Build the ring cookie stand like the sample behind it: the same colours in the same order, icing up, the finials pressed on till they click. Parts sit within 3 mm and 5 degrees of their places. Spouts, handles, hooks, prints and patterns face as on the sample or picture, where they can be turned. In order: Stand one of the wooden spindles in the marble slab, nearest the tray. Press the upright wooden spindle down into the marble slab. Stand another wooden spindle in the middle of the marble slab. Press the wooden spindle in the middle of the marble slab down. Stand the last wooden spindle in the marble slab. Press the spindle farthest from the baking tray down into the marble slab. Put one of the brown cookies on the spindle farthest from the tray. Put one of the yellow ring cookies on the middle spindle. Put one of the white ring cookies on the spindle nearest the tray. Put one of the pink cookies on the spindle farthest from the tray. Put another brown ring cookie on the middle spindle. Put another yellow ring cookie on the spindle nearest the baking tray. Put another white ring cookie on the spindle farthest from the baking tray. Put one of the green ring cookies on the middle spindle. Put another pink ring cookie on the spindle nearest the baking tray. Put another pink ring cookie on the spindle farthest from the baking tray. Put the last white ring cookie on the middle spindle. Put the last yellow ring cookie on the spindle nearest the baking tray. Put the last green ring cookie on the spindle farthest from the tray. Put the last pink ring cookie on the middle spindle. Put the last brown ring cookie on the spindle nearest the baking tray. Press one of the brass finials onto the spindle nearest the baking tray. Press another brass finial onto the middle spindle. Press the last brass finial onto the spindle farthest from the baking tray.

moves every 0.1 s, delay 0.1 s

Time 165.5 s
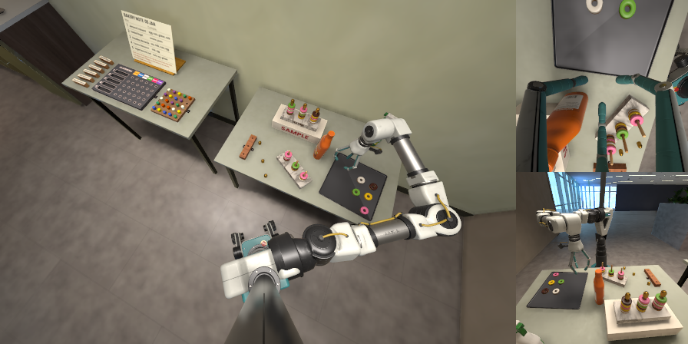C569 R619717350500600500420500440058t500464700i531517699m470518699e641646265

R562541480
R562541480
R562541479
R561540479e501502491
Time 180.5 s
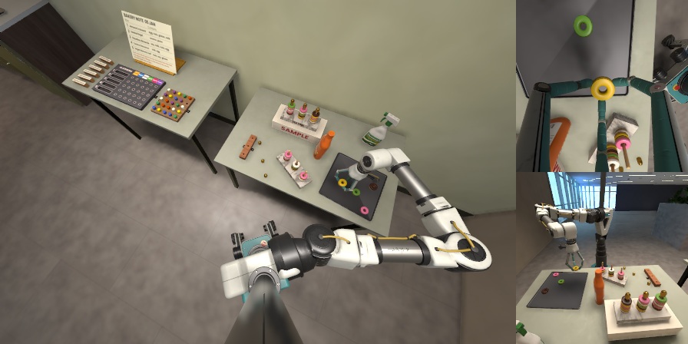C568 R614729326501600500411501454039t500475699i523514699m478513699e642638243

R428475519500489501500
R427476519500489500500
R427479519500489500500
R429485518500489500500
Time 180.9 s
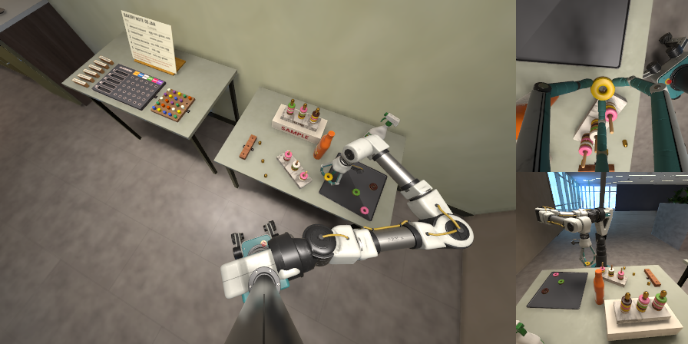C569 R593721332500600500417500444039t500475699i523514699m478513699e642643258

R433492517500490500500
R445499513500492500500
R460504509500494501500
R476505505
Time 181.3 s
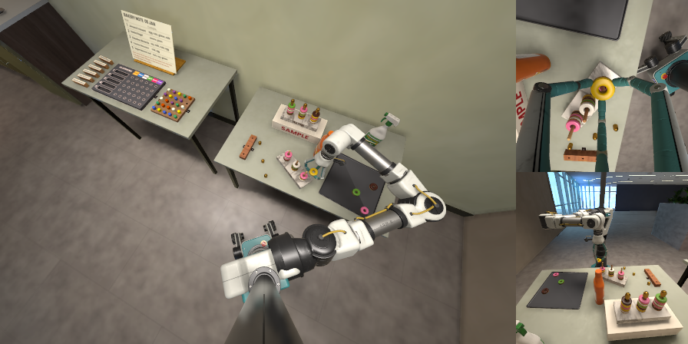C569 R575718337500600500423500437039t500475699i523514699m478513699e638651278

hold
Rm510496497
hold
hold
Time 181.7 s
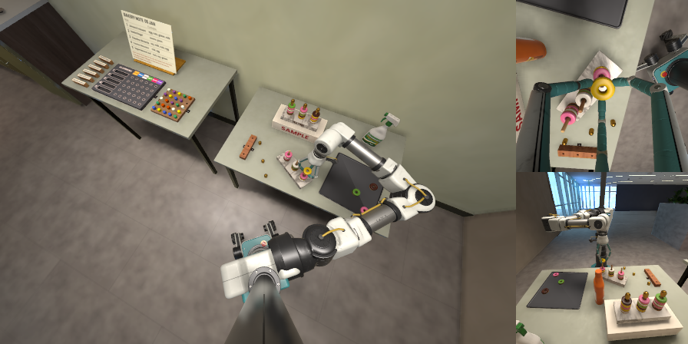C569 R567720339500600500425500433039t500475699i523514699m478513699e636653283

hold
R500500499
R501504500
R501514500
R501526500
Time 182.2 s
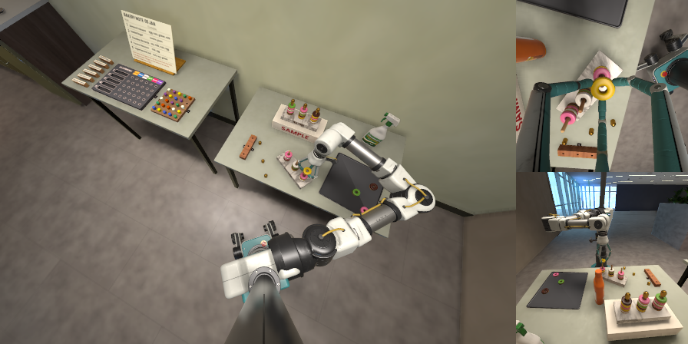C569 R567720339500600500425500433039t500475699i524514699m478513699e636653283

R500535499
R500539499
R499533498
R499525498
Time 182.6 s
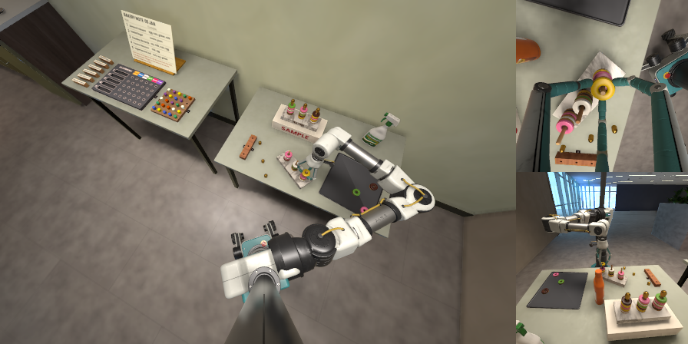C569 R567729339500600500425499433039t500475699i524514699m478513699e636654283

R499514498
hold
hold
hold
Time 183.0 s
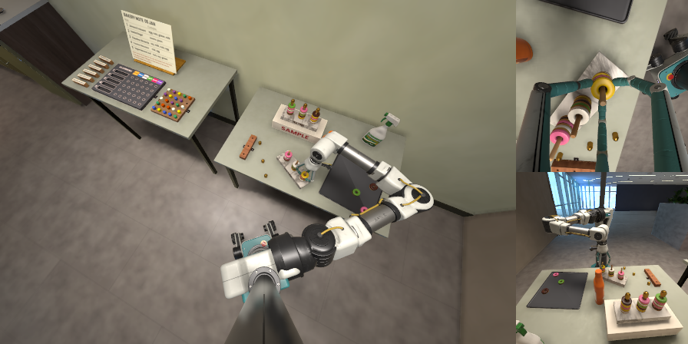C569 R568736339500600500425499433039t500475699i523514699m478513699e636655283

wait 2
Rt500503500i494497499m505497499
R499498499t500500501i500500501m500500501
Rt500499500i501500500m499501500
Rt500499500i501501500m499501500
Rt500498499i502501499m498501499
Rt500497500i502501500m498501500
R499498499t500493500i505503500m494503500
R499494499t500493500
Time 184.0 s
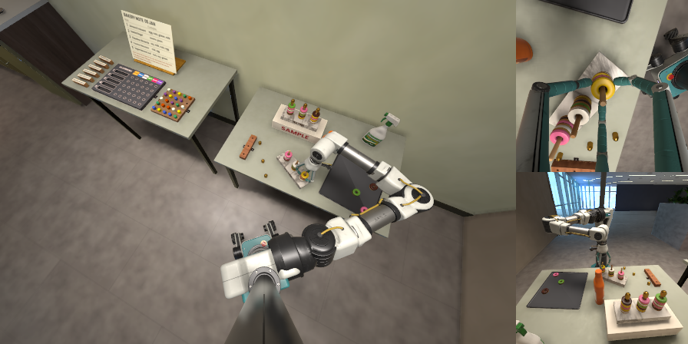C569 R568736339500600500425500433045t500472699i526515699m475515699e636655283

R499480499t500495500m496502500
R500464499
R503450498
R509444496
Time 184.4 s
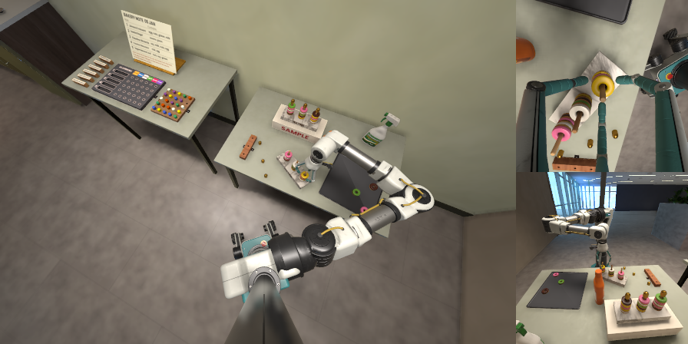C569 R567732339500600500425500433057t500465699i530518699m470517699e636654283

R523455493
R539472488500500499500
R554493484e516479446
R564508481e515476437
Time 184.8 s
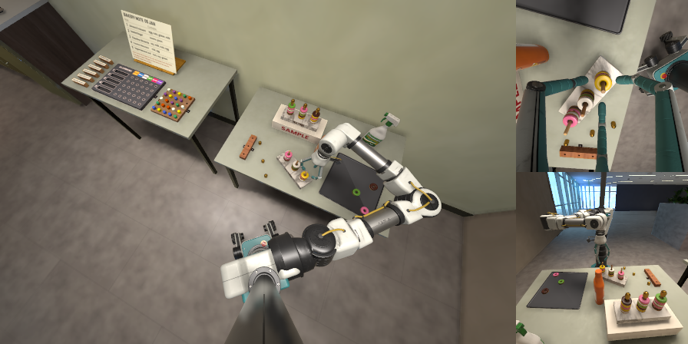C569 R573718338500600500425500433057t500465699i530518699m470517699e638651277

R568519480e512478436
R570524479e508478438
R571527479e505480442
R572528480e502482449
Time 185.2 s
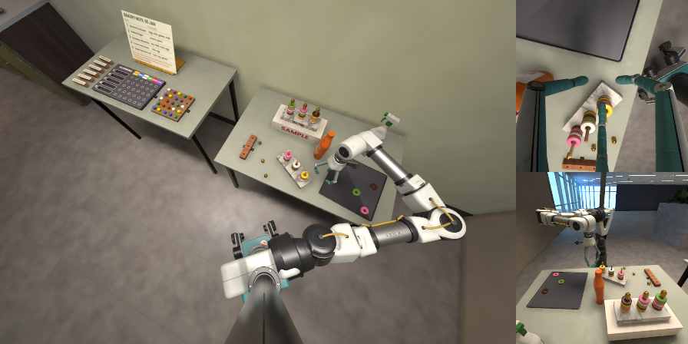C569 R592722333500600500425500433057t500465699i530518699m470517699e642644259

R572528480e500485455
R572528480e499489461
R571528479
R571528479
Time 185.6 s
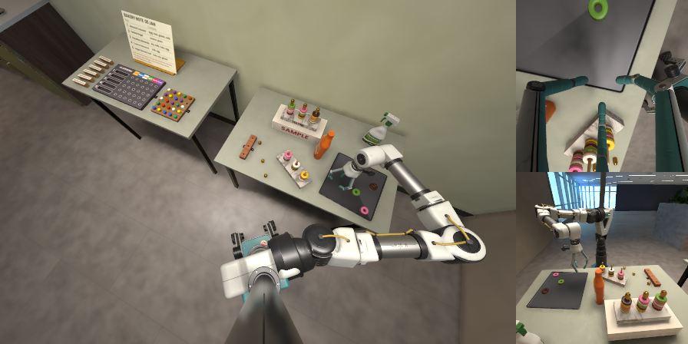C569 R614731328500600500425500433057t500465699i530518699m470517699e642639245

R570527479
R569528480e499502485
R560530483
R547532486
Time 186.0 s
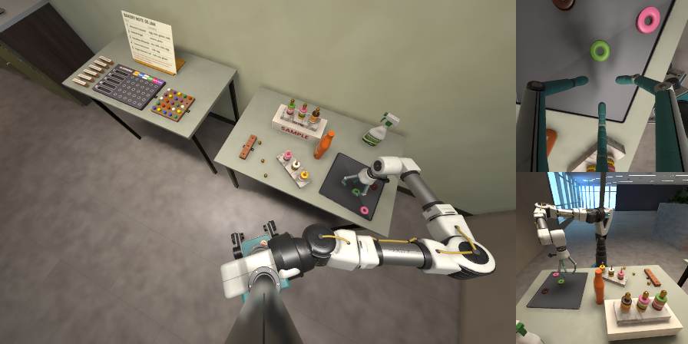C568 R636740322500600500425500433057t500465699i530518699m470517699e641637237

R530531491
R516527494
R506518497
hold
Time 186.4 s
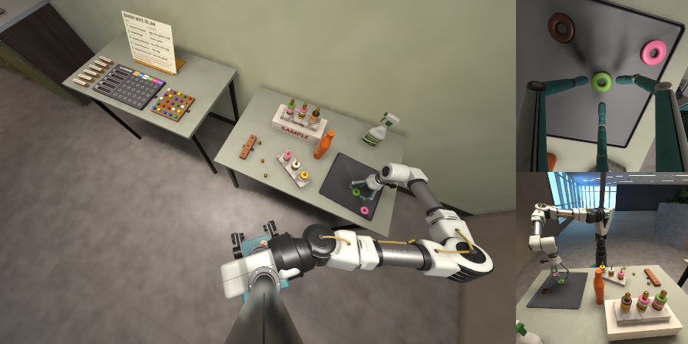C568 R648750318500600500425500433057t500465699i530518699m470517699e641639237

hold
hold
hold
R499503499t500502500i498499500m502499500
R499507499t500504500i496498500m504498500
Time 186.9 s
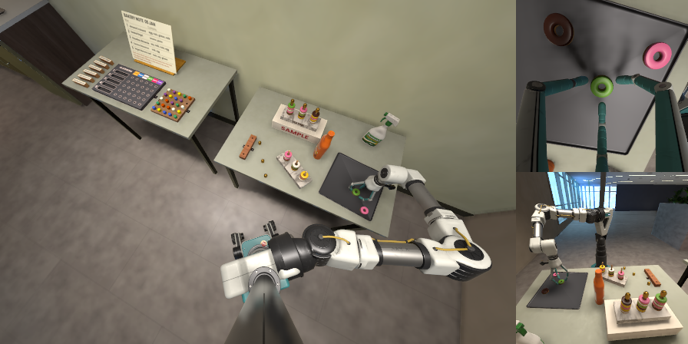C568 R648752318500600500425500433057t500465699i530518699m470517699e642639238

R499509499
R499508499t500504500i496498500m504498500
Rt500504500i496498500m503498500
Rt500504500i496497500m503498500
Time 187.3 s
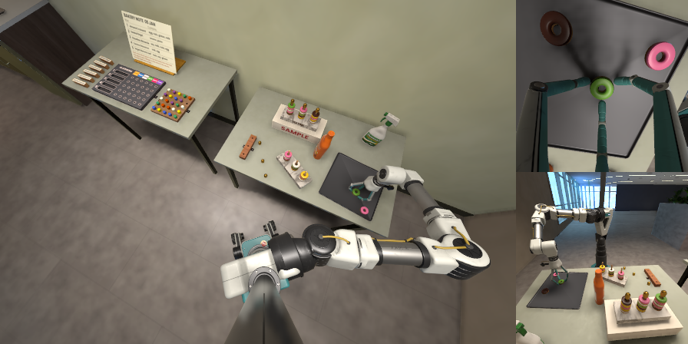C568 R648755318500600500425500433048t500469699i526516699m474515699e642640239

Rt500504500i496497500m503498500
R498497500t500504500i496498500m503498500
R493487502t500502499i497498499
R486476506t500505499i492495498m508495498e500500498
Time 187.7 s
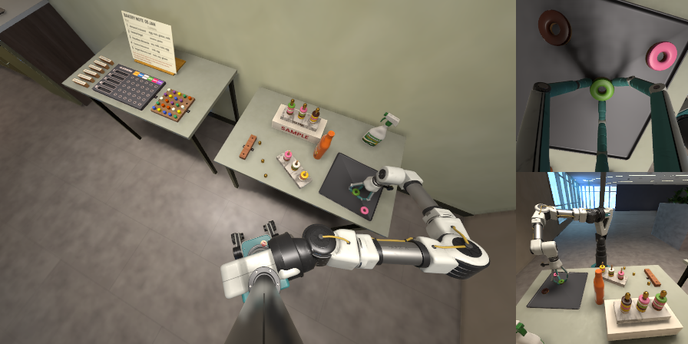C568 R648755318500600500425500433041t500473699i523514700m476514700e642640239

R473468513t500507498i490494497m511493497e500500502
R459465520m510494497e501502510
R447467526
R439470531
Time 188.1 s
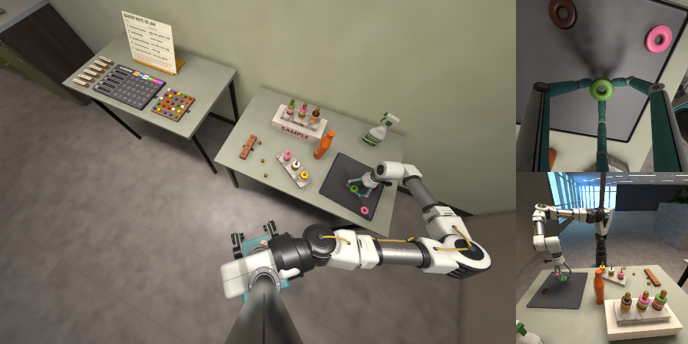C568 R640747323500600500425500433039t500474699i522513699m477513699e642639239

R436471532
R435472533
R434472533
R434472533
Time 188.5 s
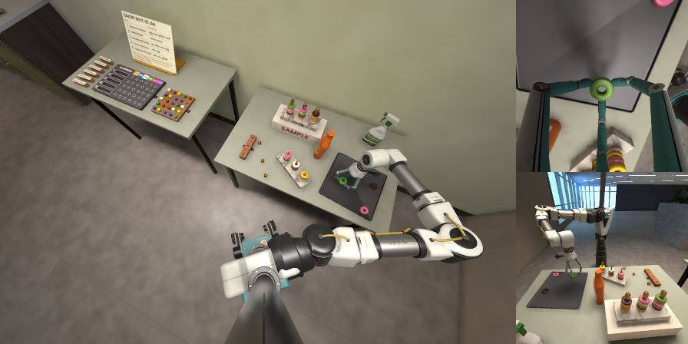C569 R621739333501600500425500433039t500474699i522513699m477513699e642641247

R434473533
R434473533
R434473533
R434472533
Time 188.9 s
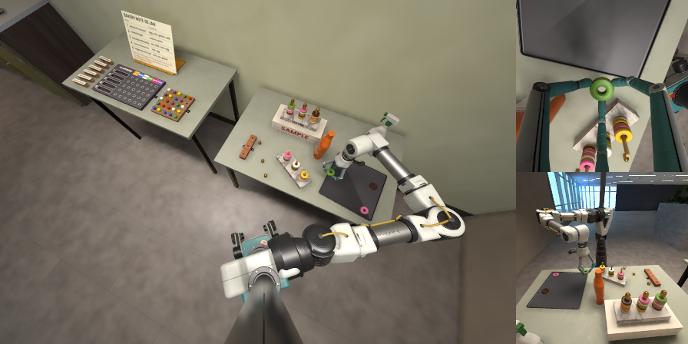C569 R602731343501600500425500433039t500474699i522513699m477513699e641645262

R434472533
R434472532
R434474533
R433477533e468517565
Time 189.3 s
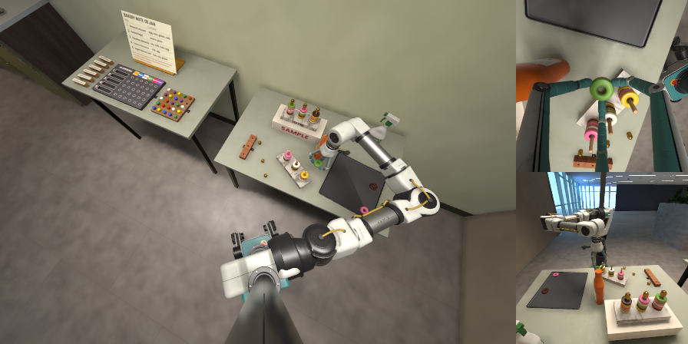C569 R582723353500600500425500433039t500474699i522513699m477513699e637652280

R432482534e463516564
R432488534e459513562
R433494533e458511557
R437499530i490496497e457512551
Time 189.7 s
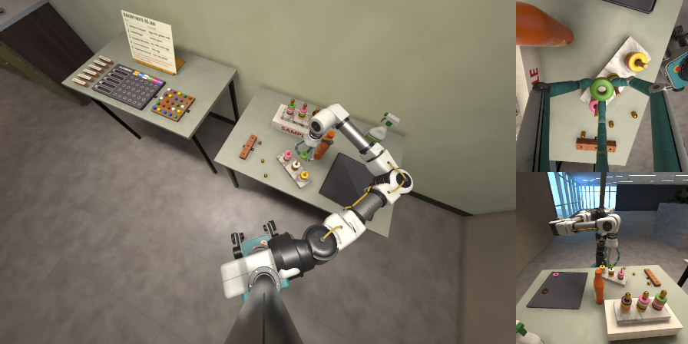C569 R562718364500600500425500433039t500474699i522513699m477513699e626658300

R449504524e464511539
R463506517e474508526
R479506509
hold
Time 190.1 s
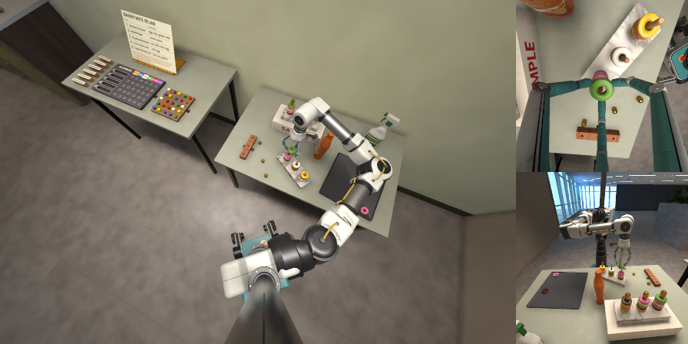C569 R548719371501600499425500433039t500474699i522513699m477513699e615661314

hold
hold
hold
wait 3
R500498498
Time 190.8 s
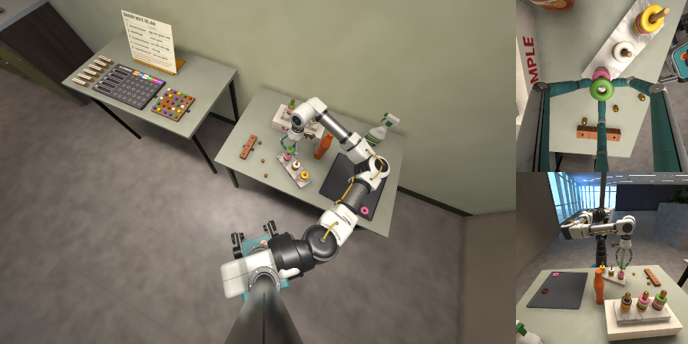C569 R546720372500600500425500433039t500474699i522513699m477513699e613661315

hold
Rt500506499m511495497
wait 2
R499509499
R500520499
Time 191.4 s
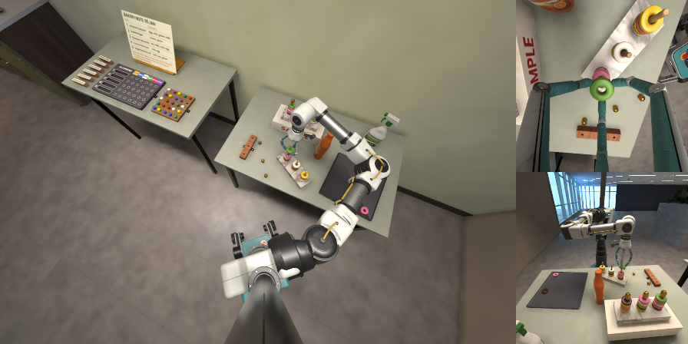C569 R546720372500600500425500433039t500474699i522513699m477513699e613661315

R500529499
R500532499
R499527499
R499520499
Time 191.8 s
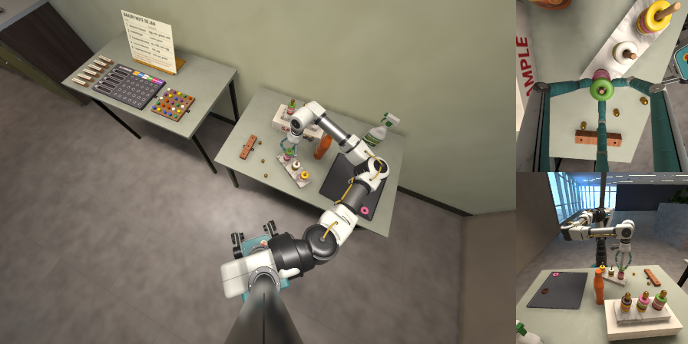C569 R546727372500600500425500433039t500474699i522513699m477513699e613664315

hold
hold
hold
hold
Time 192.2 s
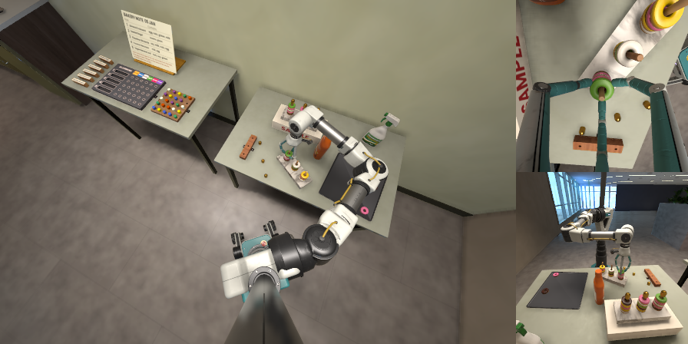C569 R546732372500600500425500433039t500474699i522513699m477513699e614665314

Rt500503500i495498499m505497499
Rt500500501i499500500m500500501
R499498499t500499500i501501500m499501500
Rt500498500i501501500m499501500
Rt500498499i502501499m498501499
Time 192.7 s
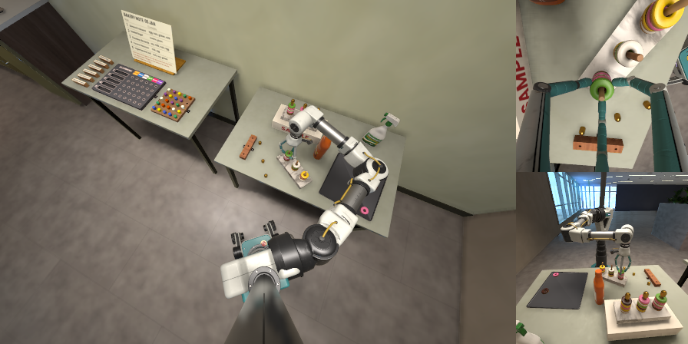C569 R546732372500600500425500433043t500472699i523514699m476514700e614665314

Rt500497500i502501500m498501500
Rt500494500i506503500m494503500
R499494499
R499481499i504502500
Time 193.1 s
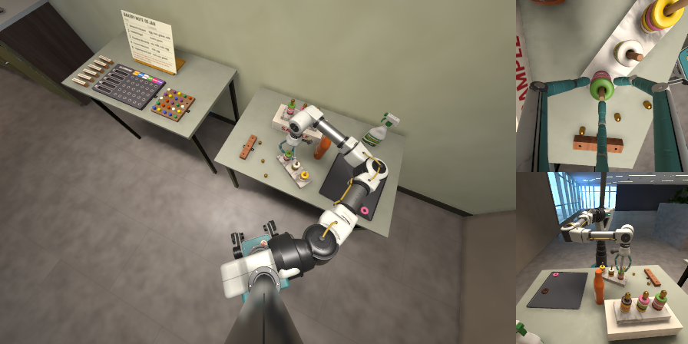C569 R546732372500600500425500433052t500467699i527516699m472517699e614665314

R500465498i502501500
R505454494t500499500
R513451488500499500500
R528462478500498500500
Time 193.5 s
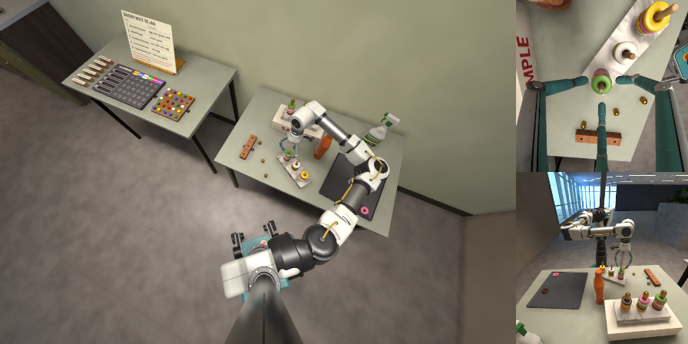C569 R547723371500600500425500433057t500465699i530517699m469518699e614663315

R541476468500497500500
R553490459500496500500
R558499454500496500500
R561503452500496500500
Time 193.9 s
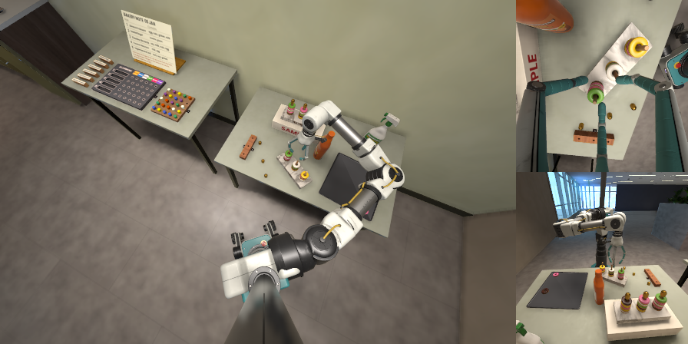C569 R559716363500600501427500431057t500465699i530518699m469518699e622659306

R562506451499496500500
R562508451499496500500
R561511452499496500500
R560515452500496500500e524475422
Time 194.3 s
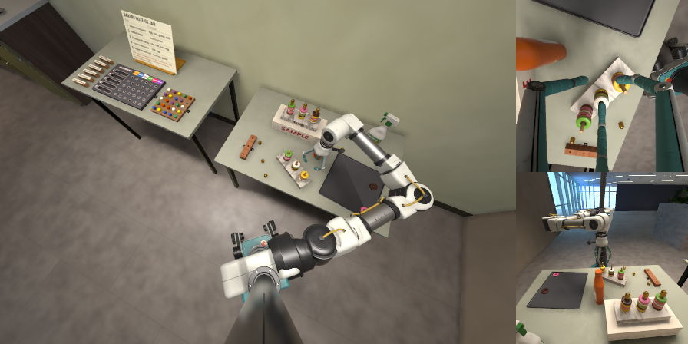C569 R577718349500600500431500428057t500465699i530517699m469518699e635654285

R560517452500496500500e518477423
R560519453500495500500
R560520453500495500500
R560521452500496500500
